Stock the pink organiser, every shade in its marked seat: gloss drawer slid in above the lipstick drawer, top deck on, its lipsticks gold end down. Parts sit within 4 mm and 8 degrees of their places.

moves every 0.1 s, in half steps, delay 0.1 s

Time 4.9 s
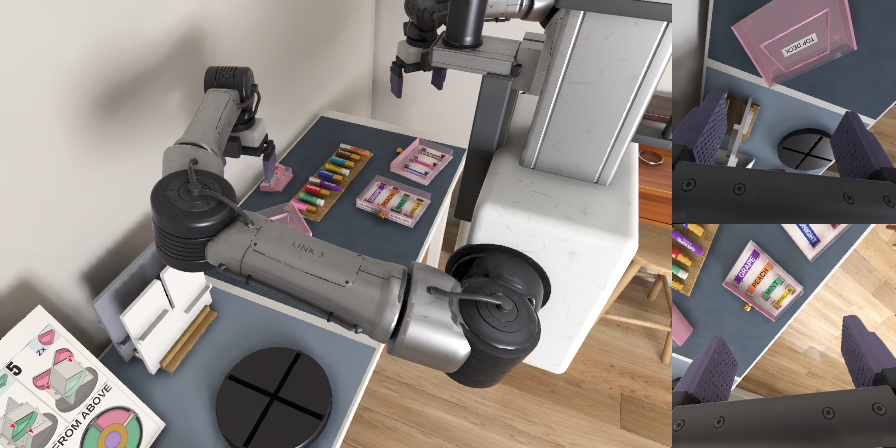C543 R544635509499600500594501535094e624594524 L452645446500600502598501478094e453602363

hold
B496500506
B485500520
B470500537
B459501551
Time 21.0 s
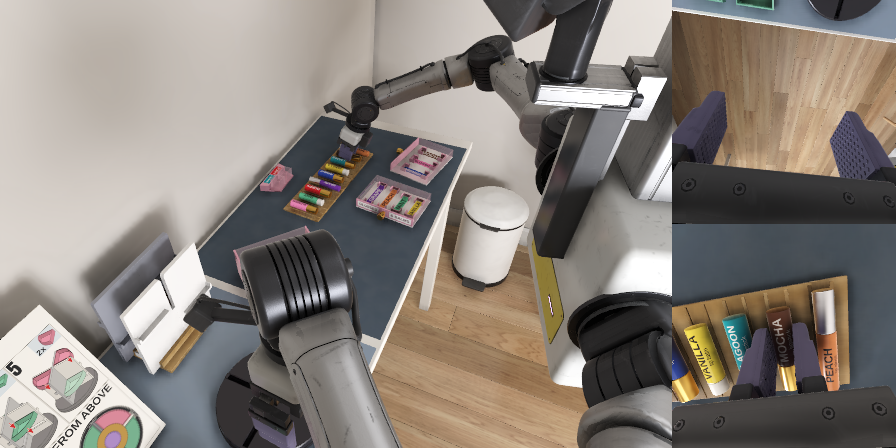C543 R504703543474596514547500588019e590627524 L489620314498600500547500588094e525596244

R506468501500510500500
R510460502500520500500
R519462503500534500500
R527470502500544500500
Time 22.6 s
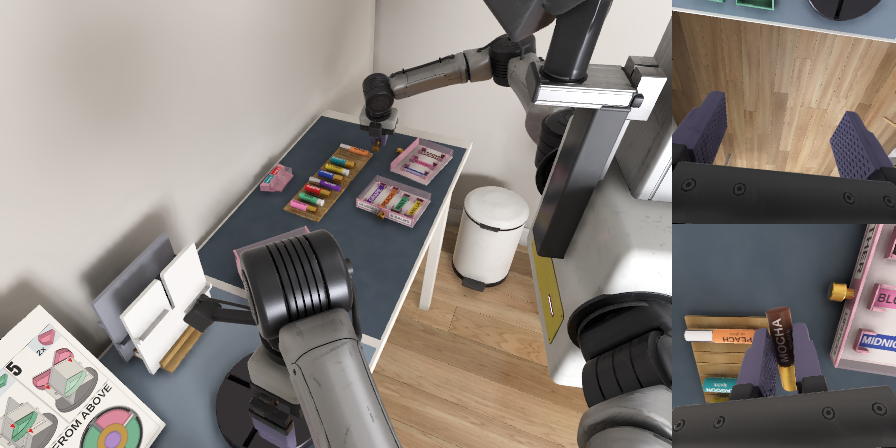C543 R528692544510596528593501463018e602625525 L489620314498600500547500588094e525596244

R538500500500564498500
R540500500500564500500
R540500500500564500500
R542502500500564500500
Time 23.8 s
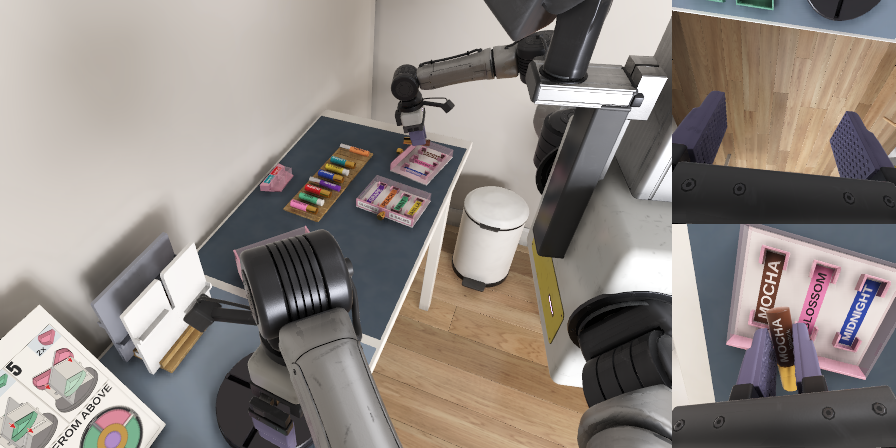C543 R557694544528596493473501404018e618624523 L489620314498600501547500588094e526596244

R545506501500542500500
R530504499500528500500
R514502500500514500500
hold
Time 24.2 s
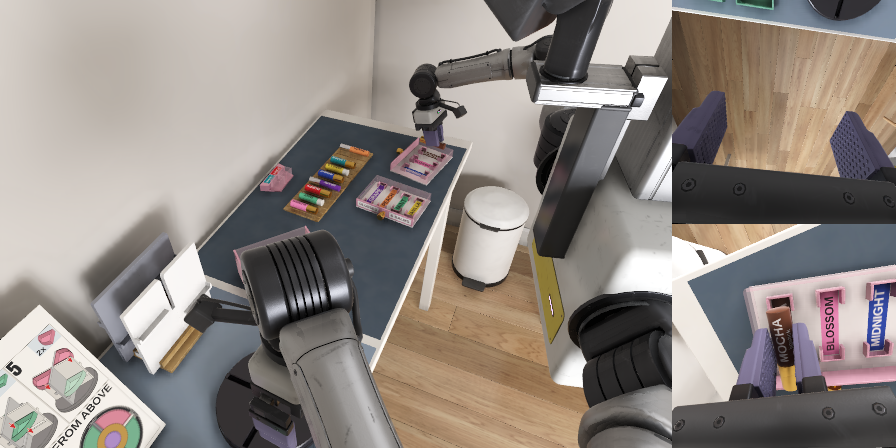C543 R568695544524596483442500418018e627623521 L489620314498600501547500588094e526596244

hold
hold
R498508500
R498516500
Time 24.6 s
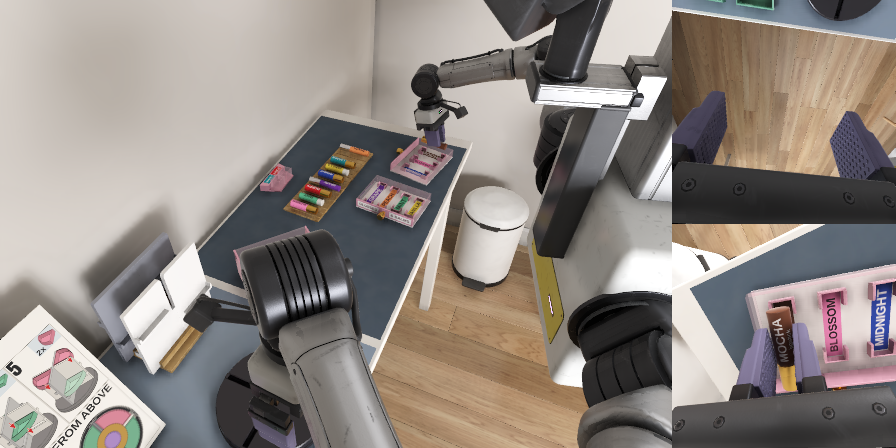C543 R568695544524596483441500419018e628623521 L489620314498600500547500588094e526596244

R500524500
R500528500
R500524500
R500520500
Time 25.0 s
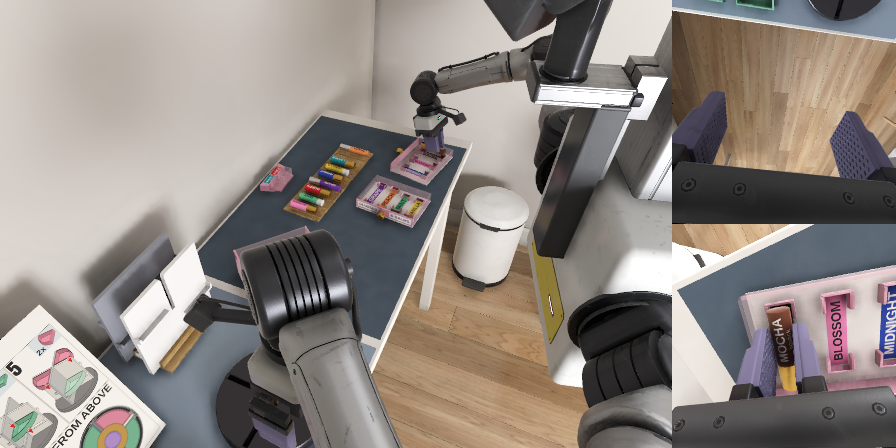C543 R568701544524596483441500419018e626624521 L489620314498600500547500588094e526596244

R500516500
R500510500
R500504500
hold
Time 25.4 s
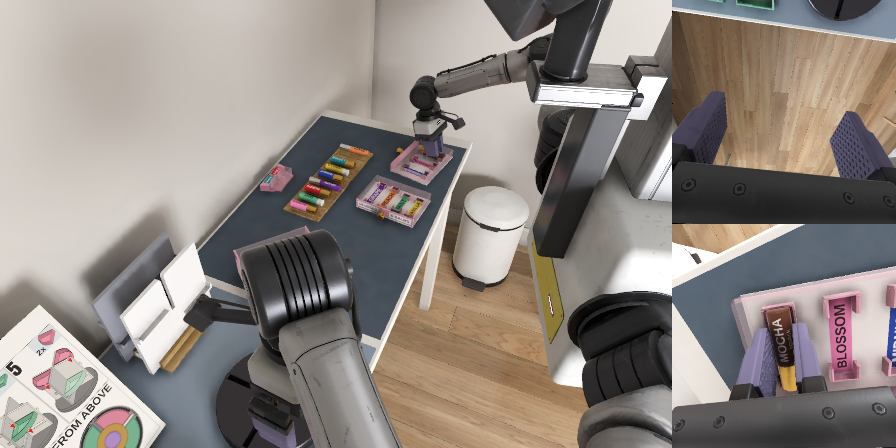C543 R568704544524596483441500419018e624624522 L489620314498600500547500588094e526596244

hold
R500500500500500500510
R500500500500500500506
hold
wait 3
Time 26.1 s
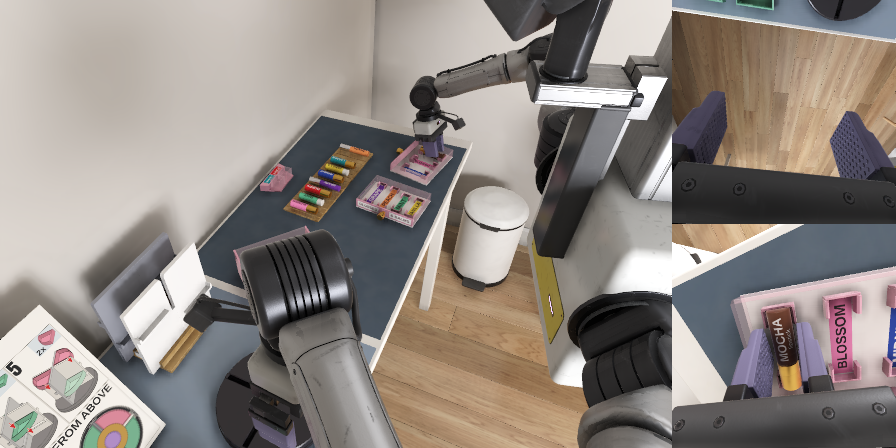C543 R568704544524596483441500419024e624624522 L489620314498600500547500588094e526596244

R500498500
R500492500
R500482500
R498466500
R493454497e517504493
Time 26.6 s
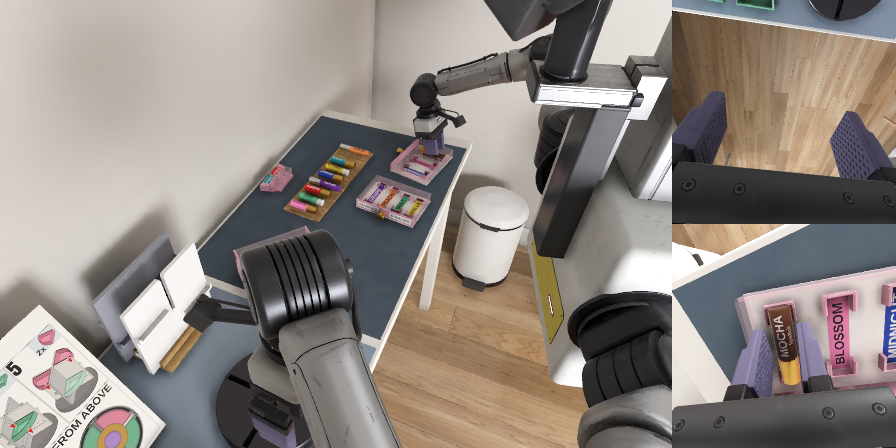C543 R568701544524596483441500419024e625623522 L489620314498600500547500588094e526596244

R482454489500498500500
R464460477502498502504
R442474464503498504500
R424486453503496504500
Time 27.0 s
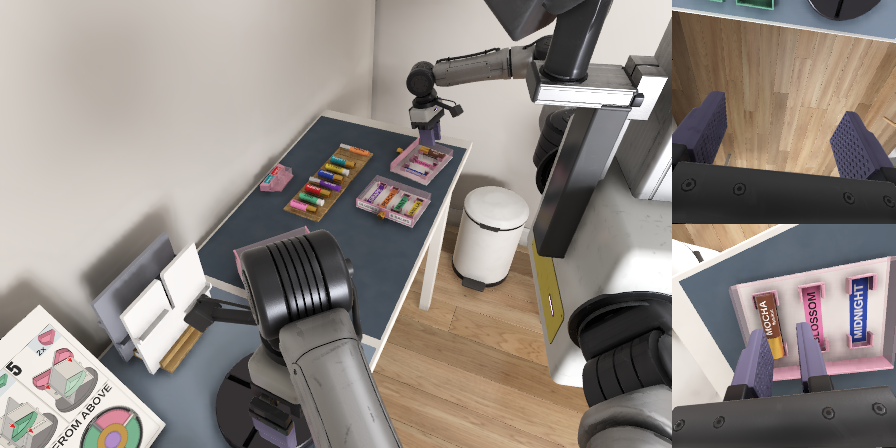C543 R562691540523596484442501419024e626624521 L489620314498600500547500588094e526596244

R413494447503496504500
R411500445503496504500
R411500445503496506500
R410500443503496506500
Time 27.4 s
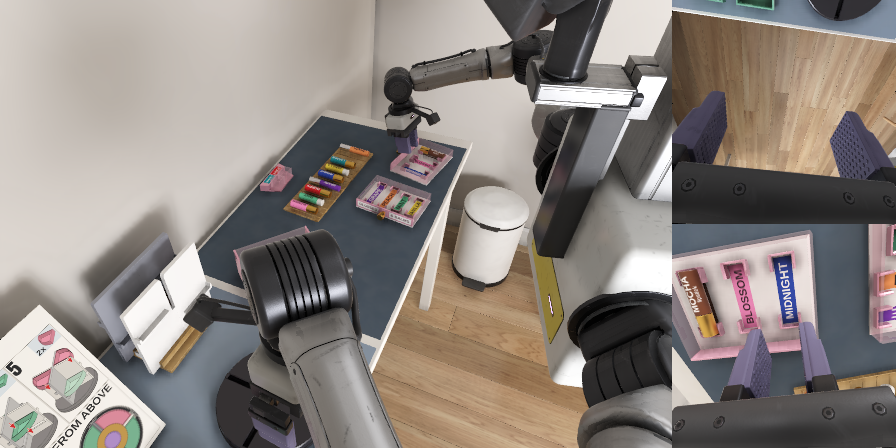C543 R543690529521597487444501417028e614623524 L489620314498600500547500588094e526596244

R410500443503496506500
R411500445503496506500
R411500445503496506500
R411502445503496506500e412496493
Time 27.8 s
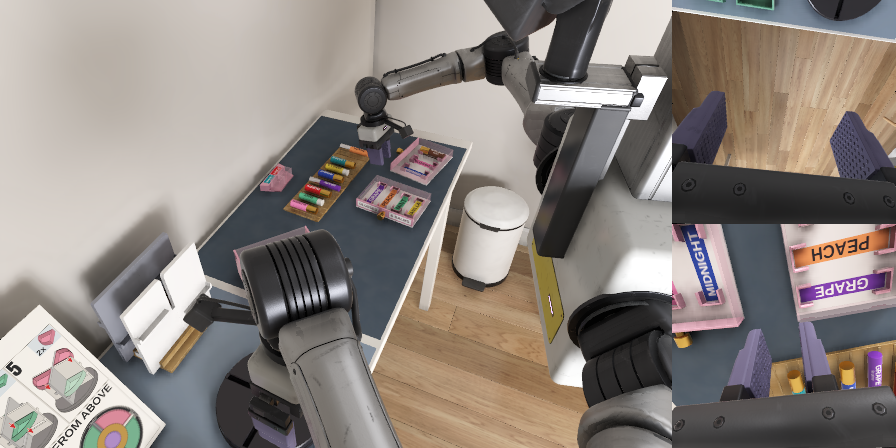C543 R524690516517598490447501415028e597624525 L489620314498600500547500588094e526596244

R411502445503496506500e409494488
R411498445503496506500
R413500445503496504500
R411502445501496506500
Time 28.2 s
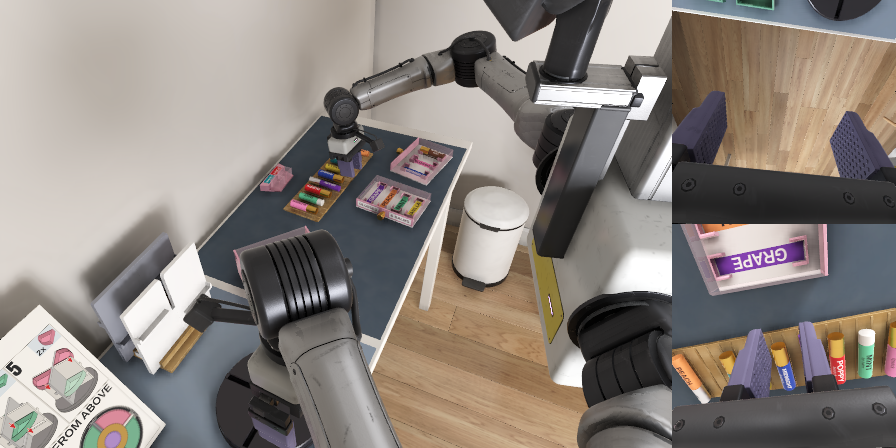C543 R504690504514599493449501414028e578623522 L489620314498600500547500588094e526596244

R411502445501496506500
R415504446503496506500
R424512451503496506500e424502463
R433520458503498506500
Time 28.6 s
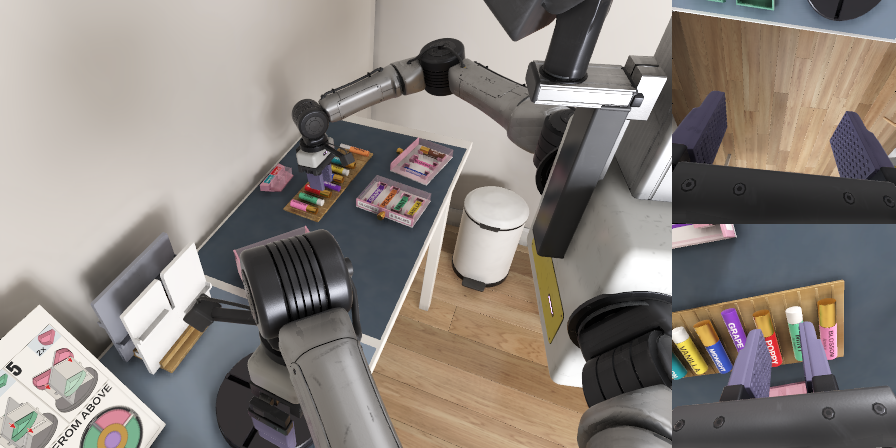C543 R485691492510599495452500412028e559624515 L489620314498600500547500588094e526596244

R453520473503498504500
R473518484503498504500
R489510494
R498504498
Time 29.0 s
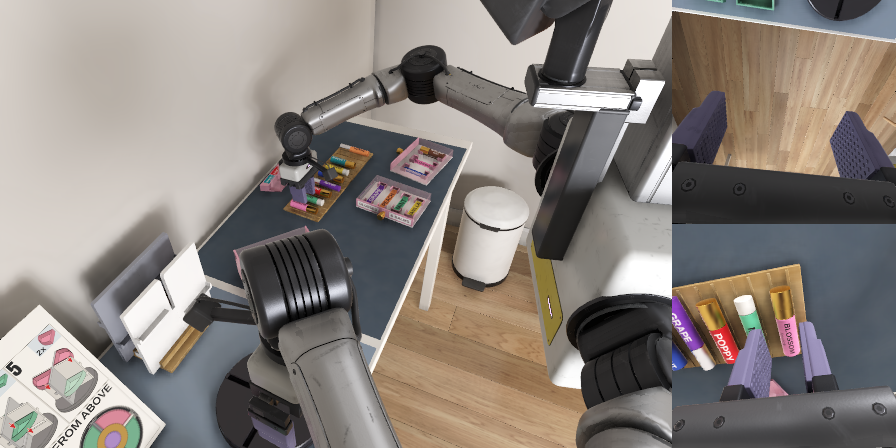C543 R476696486508600497453501412028e548626509 L489620314498600500547500588094e525596244

hold
hold
R500510502
R500520502
R502532500
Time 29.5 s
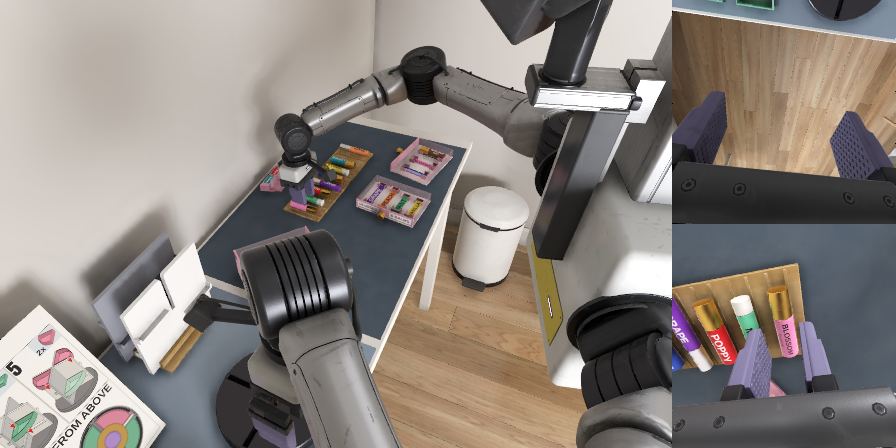C543 R476697486507600497453500412028e548627509 L489620314498600500547500588094e526597244

R500536500
R500532500
R500520500
R500508500
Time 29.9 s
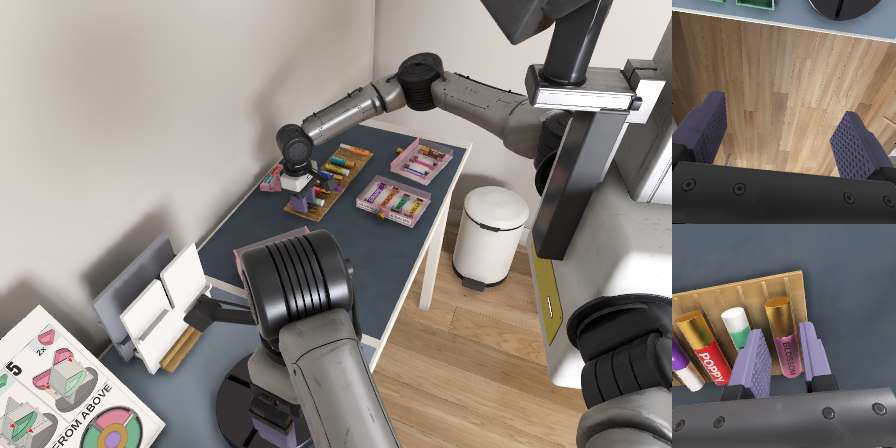C543 R476704486508600497453500412028e547630508 L489620314498600500547500588094e526597244

hold
R500500500500500500485
hold
hold
hold
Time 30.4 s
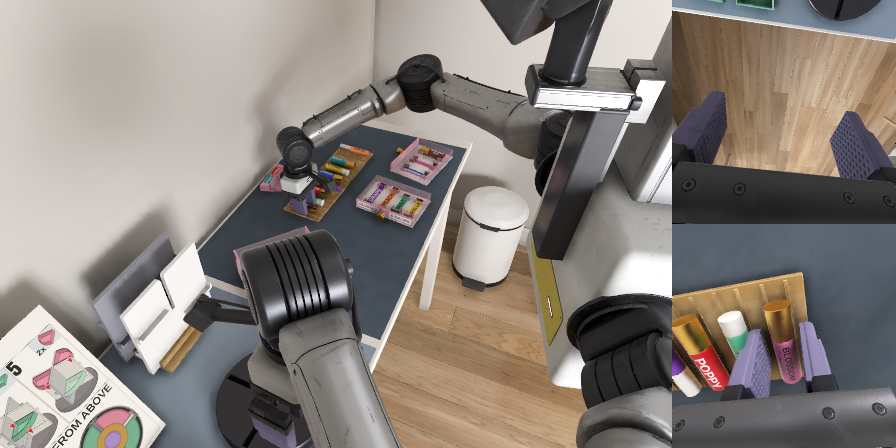C543 R476705486507600497453500412028e547631508 L489620314498600500547500588094e525597244

hold
hold
R500502500498500500494
hold
hold
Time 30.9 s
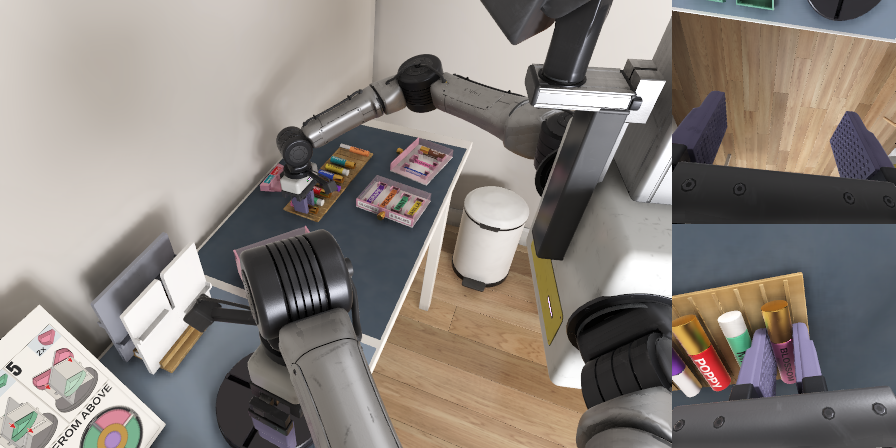C543 R476705486507600496453500412018e547631508 L489620314498600500547500588094e526597244

hold
R502492500
R502480500500498498500
R507466503500490500500
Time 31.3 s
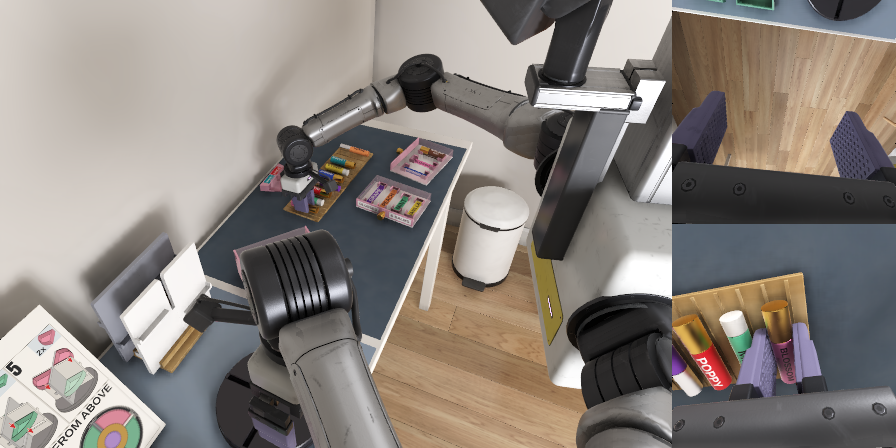C543 R476704486507600496453500412018e547630508 L489620314498600500547500588094e525597244

R514456510500480500500e518474513
R529460518500466500500e529470520
R540470524500452500500
R549484529500440500500
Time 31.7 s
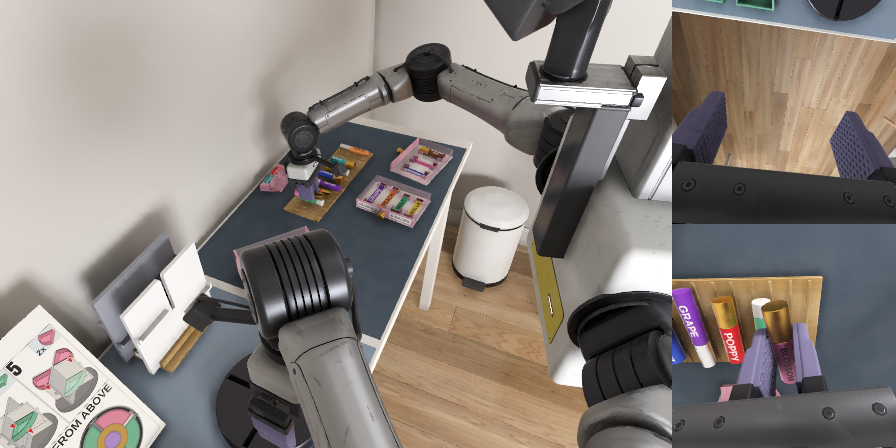C543 R480695489508600497472500404018e551626511 L489619314498600501547500588094e526596244

R553494530500436498500
R553498532502434500500
R553498532500432500500
R553500532500432500500
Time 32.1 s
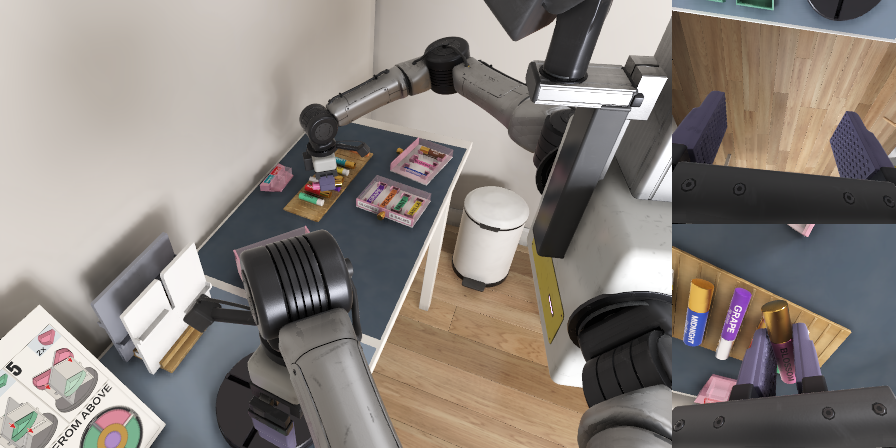C543 R492694496508600502521500402018e562624517 L489620314498600501547500588094e526596244

R553500532500434500500
R553500530500434500500e555492518
R553500530500432498500
R551500531500432500500
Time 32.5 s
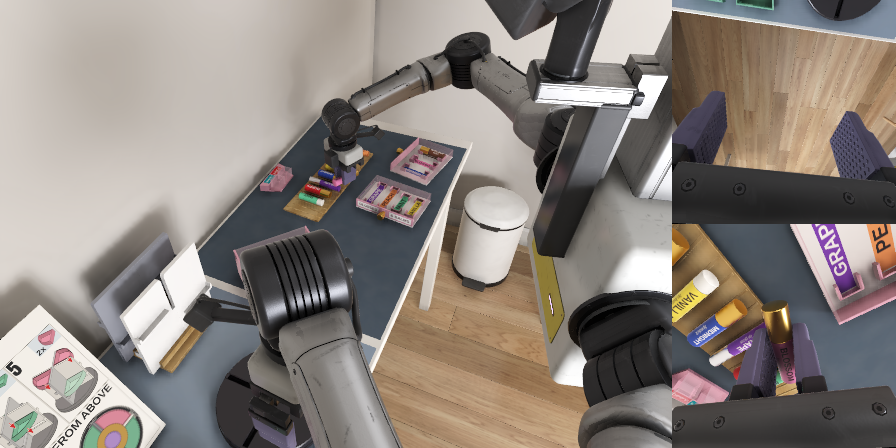C543 R504694503506600506566500425018e575624521 L489619314498600501547500588094e526596244

R553500530500434500500
R553500532500434500500
R553500532500432500500
R555500532500432500500
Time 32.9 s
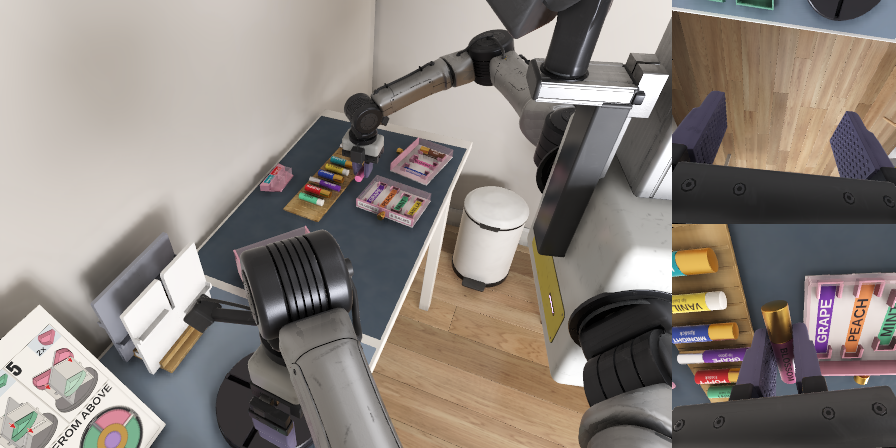C543 R515694510503600508594500467018e588623524 L489620314498600501547500588094e526596244

R558500534500432500500
R560502535500434498500
R564502537500434498500
R569504540500432500500e585504489
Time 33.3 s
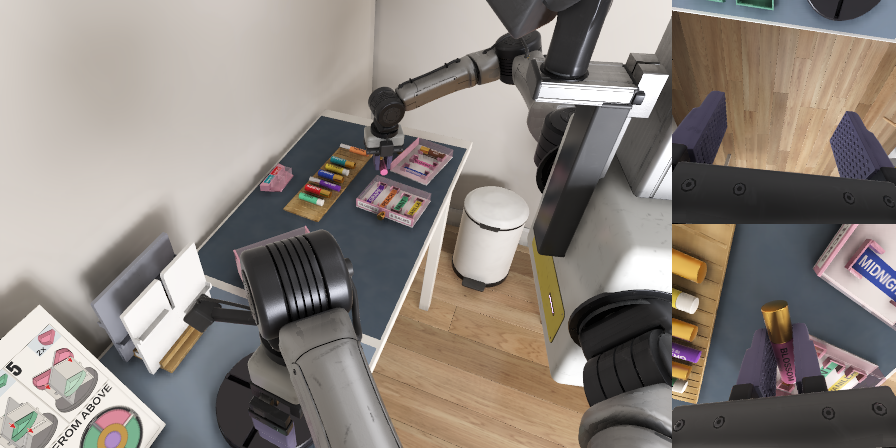C543 R528694517499600508598500517018e604623525 L489620314498600501547500588094e526596244

R575504543500434500500e589508484
R578506545500440500500e588506482
R575506543500446500500e580500480
R573508541500452500500e575504476
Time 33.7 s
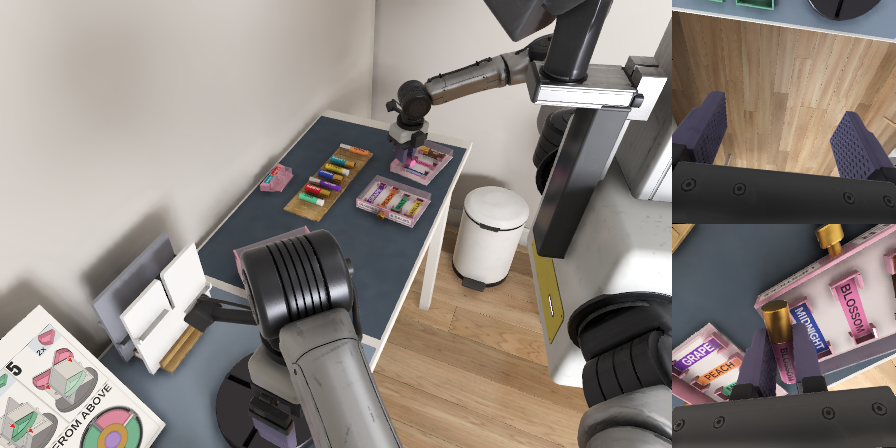C543 R545695527495600507580500561018e623624522 L489620314498600501547500588094e526596244

R569508538500460500500e563500478
R553506530500472500500e542496483
R533504519500482500500e528500488
R514502510
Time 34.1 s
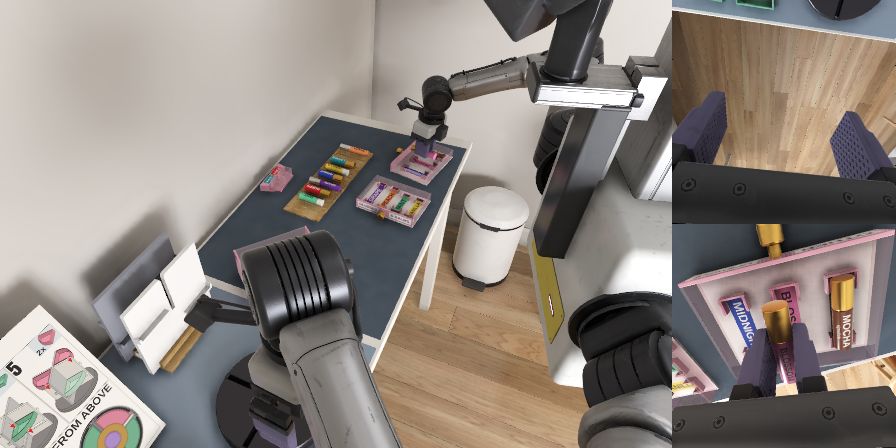C543 R558696534493600505561500579018e637624518 L489620314498600501547500588094e526596244

R503500504502498500500
R500500500
hold
hold
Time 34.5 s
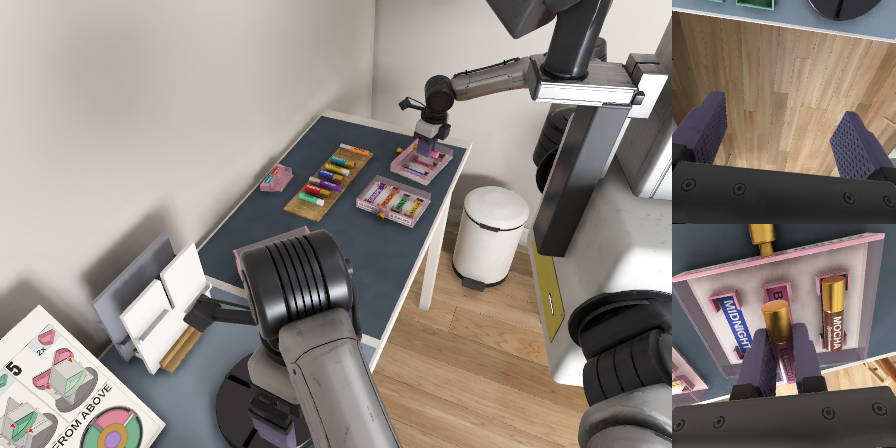C543 R559696535493600506559500581018e638624517 L489620314498600501547500588094e526596244

R500508500
R498516500
R498524500
R498528500
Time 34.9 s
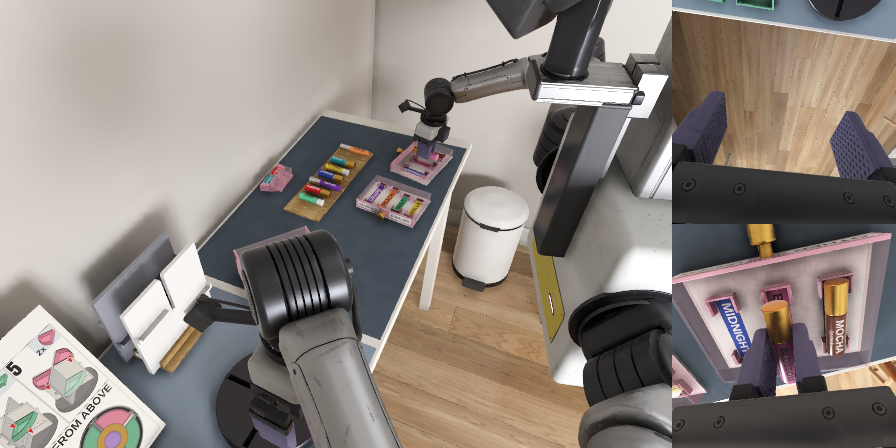C543 R559699535493600505559500581018e637624517 L489620314498600500547500588094e526596244

R500524500500498500500
R500520500
R500514500
R500510500
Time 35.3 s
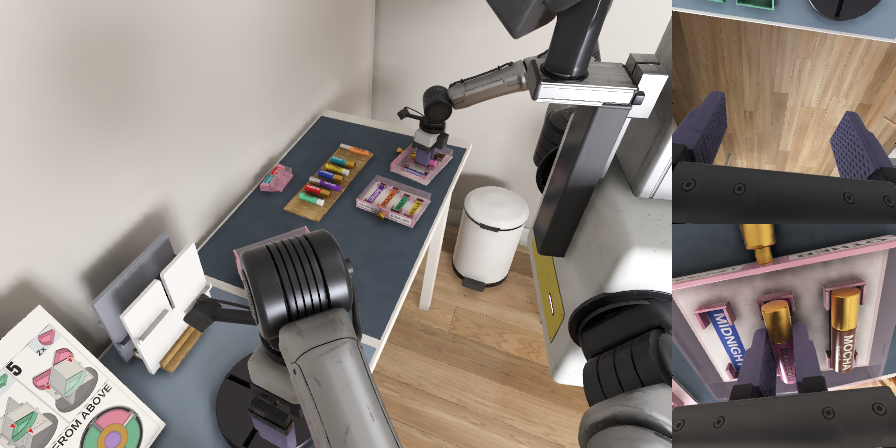C543 R559704535493600505558500581018e635624518 L489620314498600500547500588094e526596244

hold
R500502500
hold
hold
R500500500498500500510
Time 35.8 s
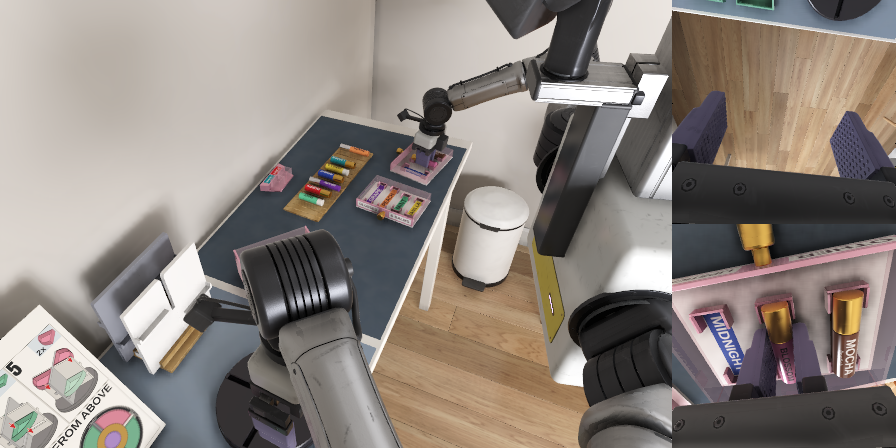C543 R559705535493600505559500581018e635624518 L489620314498600500547500588094e526596244

R500500500498500500506
hold
hold
hold
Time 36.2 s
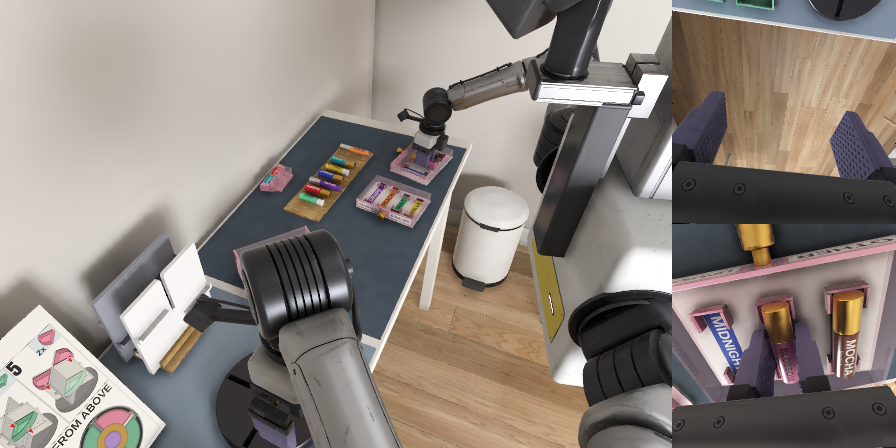C543 R559705535493600505559500581026e635624518 L489620314498600500547500588094e526596244

hold
R500498500
R500490500
R500480500
R498466498
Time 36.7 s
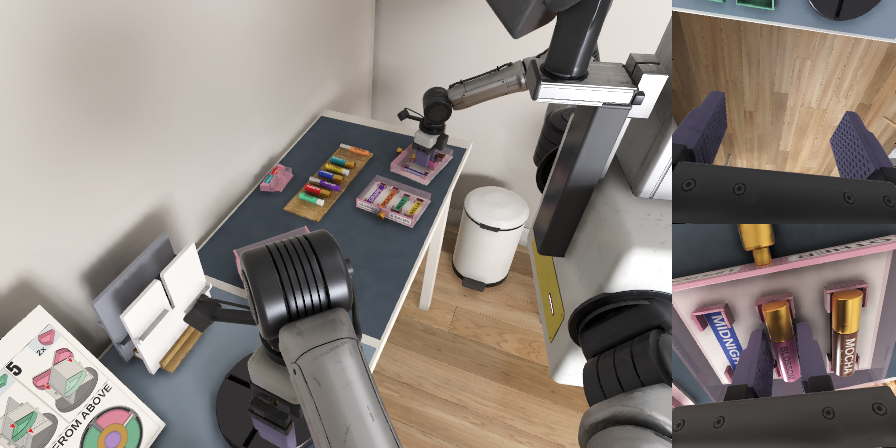C543 R559704535493600505559500581024e635624518 L489620314498600500547500588094e526596244

R490456498e508504497
R469458493e490508503
R445464486500496500504
R420478480502494500500
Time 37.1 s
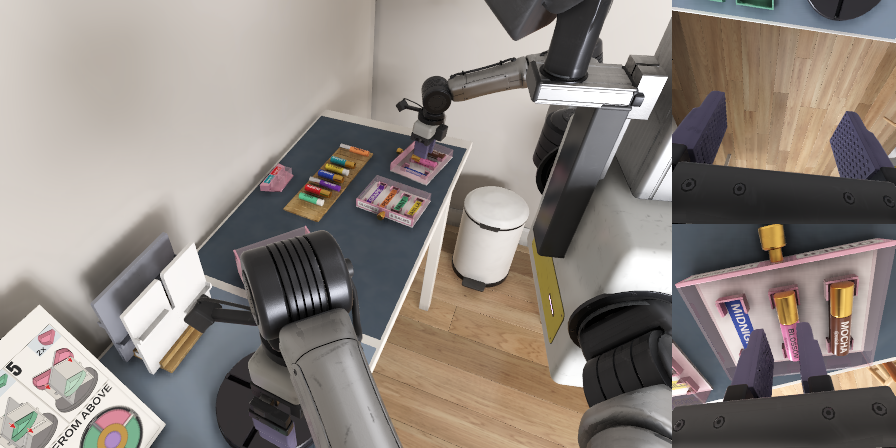C543 R556696534493600504559500581024e636625518 L489620314498600500547500588094e526596244

R403492476502494500500
R395498474500494500500
R395500474500494500500
R395500474500494500500
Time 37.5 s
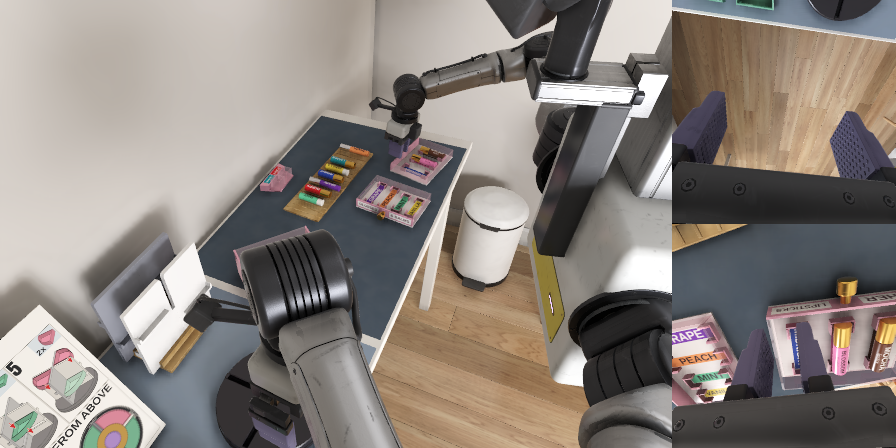C543 R536693529493600505555500584024e617623523 L489620314498600500547500588094e526596244

R395500474500494500500
R395500474500494500500
R397502473500494502500
R405506474500494502500
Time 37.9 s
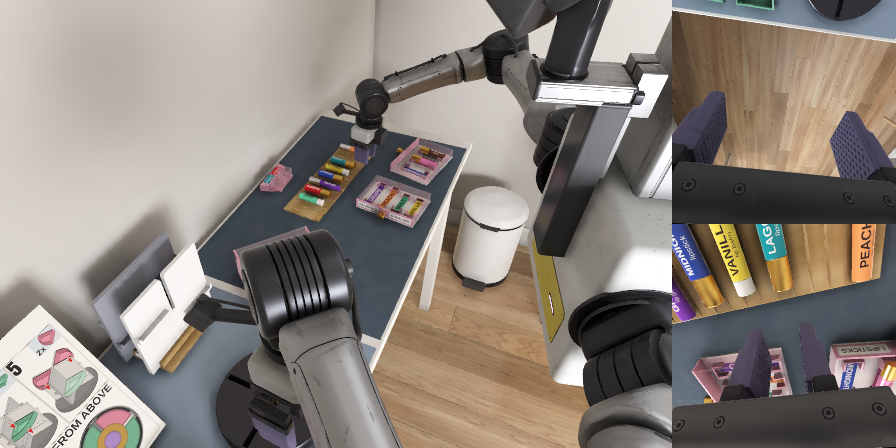C543 R513693523493600504551500586028e594623525 L489620314498600500547500588094e526596244

R418512478500494500500
R439512485
R462510492500498502500
R485506496
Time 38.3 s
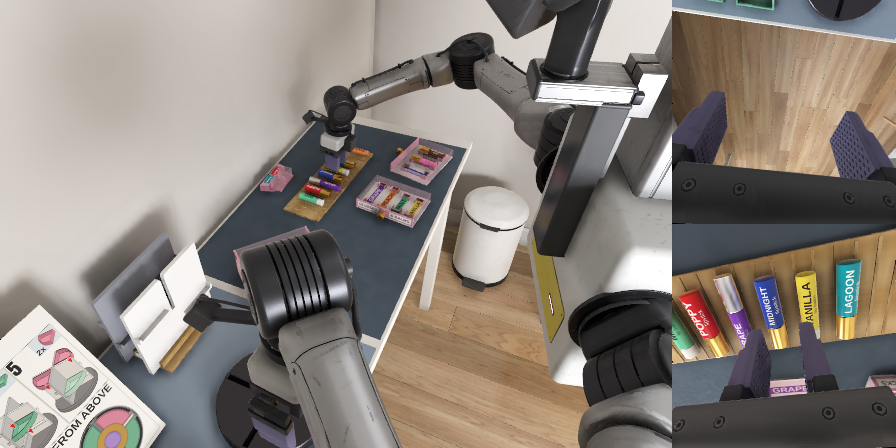C543 R495695519493600504547500588028e576624522 L489620314498600500547501588094e526596244

hold
R500500500
hold
R500502500
R500510500
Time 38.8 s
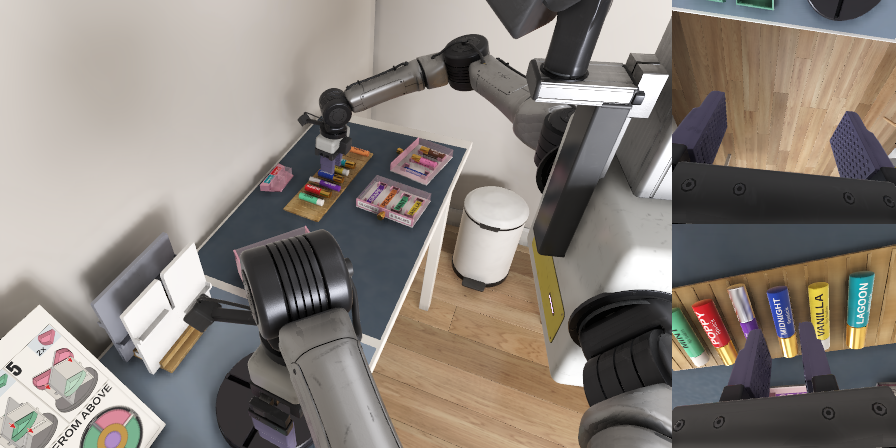C543 R492696518492600504547500588028e574625521 L489620314498600500547500588094e526596244

R500520500
R500530500e490502498
R500538500500498500500
R500530500
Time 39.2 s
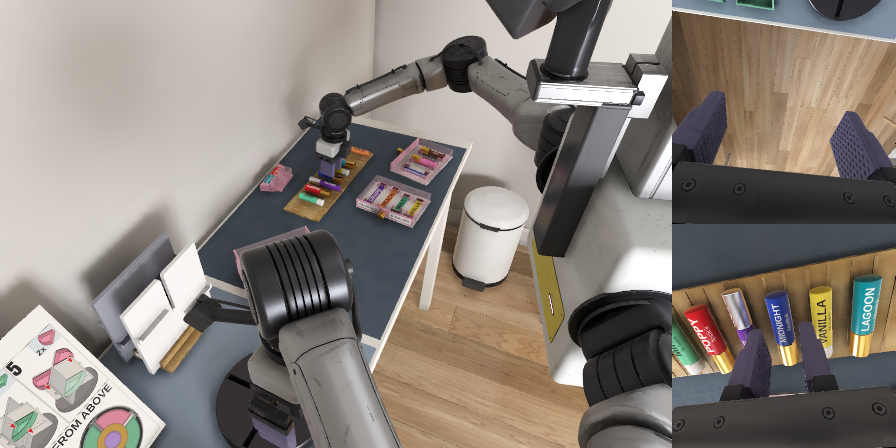C543 R493700518492600504547500588028e573625521 L489620314498600500547500588094e526596244

R502520500
hold
hold
R500500500500500500485
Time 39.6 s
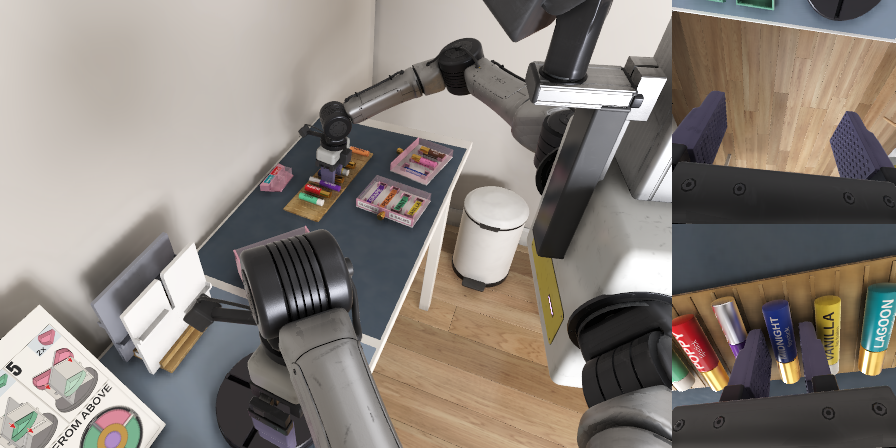C543 R493705518492600504546500589028e571627520 L489620314498600500547500588094e526596244

hold
R500502500
hold
hold
